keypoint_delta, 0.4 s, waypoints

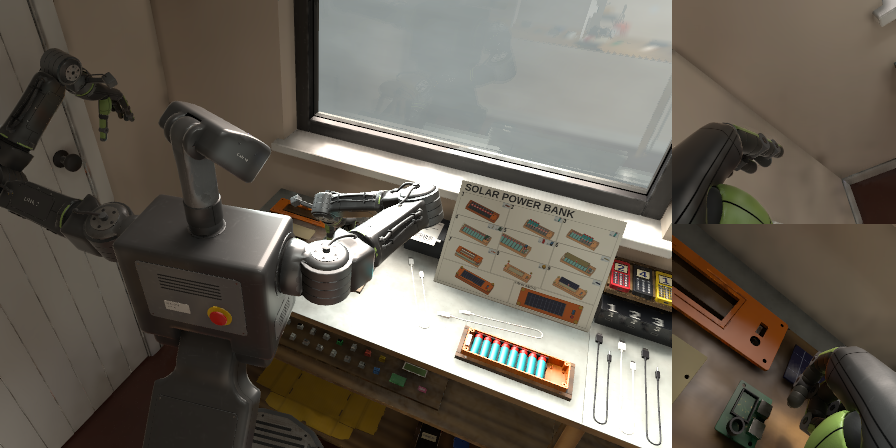R 23 967 1156, 0 100 0, 44 0 90, 21, tips 17 22 106, 17 72 107, 6 43 74, -10 40 66, -21 39 60. L -561 612 1174, 0 100 0, -24 0 -97, 96, tips 15 12 123, 21 -106 124, 4 -106 125, -13 -107 122, -28 -104 102. Base. Camera 1006, 2 62 79, 100 -3 0

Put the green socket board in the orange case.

R489522514501501504497501496t500500500i500501500m500500499r500500500l500500500 L500500501499501500499501500 B500500500
